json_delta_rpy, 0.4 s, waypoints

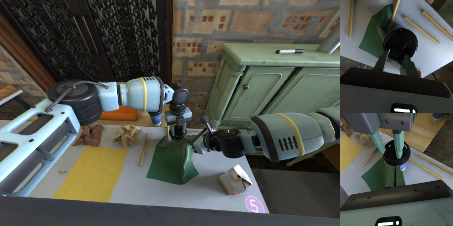R 459 -69 164, 49 53 -69, 73 -68 0, 2. L 495 -19 166, -16 -7 -99, 31 -95 2, 44. Base. Head 3 45. Camera 160 4 629, 71 4 -71, 5 -100 0

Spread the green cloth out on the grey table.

{"right": {"position": {"x": 1.5, "y": -5.6, "z": -3.0}, "rotation": {"roll": -1.0, "pitch": 0.5, "yaw": 1.5}, "grip": 0.00}, "left": {"position": {"x": -0.6, "y": 5.1, "z": -12.7}, "rotation": {"roll": 1.1, "pitch": 0.5, "yaw": -0.1}}, "base": {"forward": -0.1, "left": 0.0, "turn_left": 0.0}}
